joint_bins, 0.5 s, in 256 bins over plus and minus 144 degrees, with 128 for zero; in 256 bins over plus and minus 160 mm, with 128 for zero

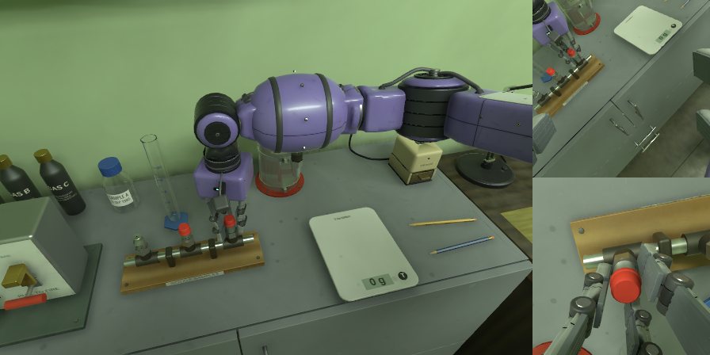R joints 76 50 -54 78 74 -91 109, 640 -181 954, 0 0 -100, 93 38 0, 22. L joints -50 108 71 135 -44 36 -52, 384 120 1203, 22 -75 -63, -98 -18 -13, 128. Torso joints 504. Camera 334 137 1456, 42 -62 -66, -84 -54 -3

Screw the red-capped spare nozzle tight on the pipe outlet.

127 128 129 129 128 128 143 1 128 128 128 128 128 128 128 255 128
